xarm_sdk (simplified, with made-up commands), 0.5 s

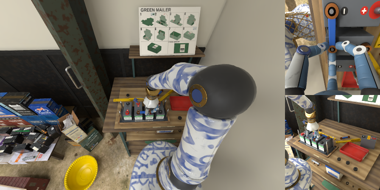R 395 87 969, -1 3 -100, 86 -51 -2, 17, tips 0 -16 146, 14 8 146, -14 8 146. Base. Camera 19 148 1549, 67 -2 -74, -4 -100 0
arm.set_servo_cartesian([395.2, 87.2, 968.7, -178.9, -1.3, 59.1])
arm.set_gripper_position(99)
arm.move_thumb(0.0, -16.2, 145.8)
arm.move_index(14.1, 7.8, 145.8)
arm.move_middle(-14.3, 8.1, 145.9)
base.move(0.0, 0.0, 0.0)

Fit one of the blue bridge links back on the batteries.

arm.set_servo_cartesian([395.2, 87.2, 968.9, -178.8, -1.4, 59.1])
arm.set_gripper_position(146)
arm.move_thumb(0.0, -20.7, 145.6)
arm.move_index(18.2, 10.1, 145.2)
arm.move_middle(-18.1, 10.4, 145.2)
base.move(0.0, -0.1, 0.0)
